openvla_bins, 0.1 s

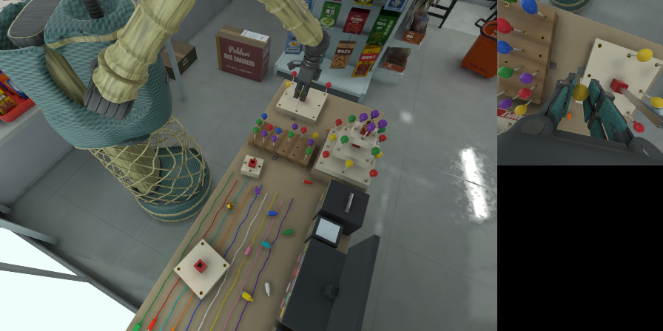R 229 -315 1027, -5 52 85, 44 -75 49, 24. Base. Camera 1704, 2 -51 -86

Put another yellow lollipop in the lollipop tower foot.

130 126 136 127 128 128 45 128 128 128
